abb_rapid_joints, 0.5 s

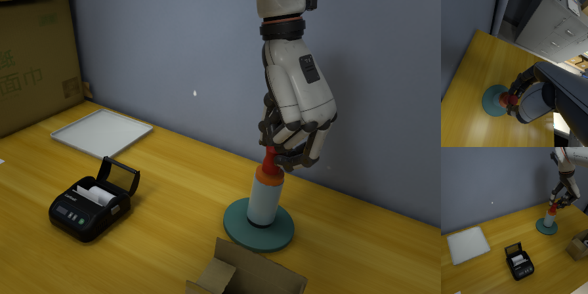R joints -4 29 75 -46 91 70, 700 0 950, 0 31 -95, 3 -95 -31, 24, tips 21 45 176, 34 89 177, 9 91 177, -15 61 79, -31 60 72. Torso joints 426. Camera 260 -281 1262, 61 58 -54, 73 -68 10
MoveAbsJ [-4.2,29.5,74.9,-46.3,91.3,70.2], vmax, fine, tool0;
g_MoveTo 23.6;
Set_thumb [20.7,45.2,175.7];
Set_index [34.1,89.3,177.1];
Set_middle [9.0,90.9,176.7];
Set_ring [-14.7,61.4,79.4];
Set_little [-31.4,59.9,72.4];
Set_torso [425.5];

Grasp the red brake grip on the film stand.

MoveAbsJ [-3.2,41.4,56.4,-50.5,123.8,112.4], vmax, fine, tool0;
g_MoveTo 8.7;
Set_thumb [26.2,73.0,165.7];
Set_index [32.0,77.1,173.2];
Set_middle [8.1,78.8,172.2];
Set_ring [-15.1,61.9,79.0];
Set_little [-30.8,59.7,72.4];
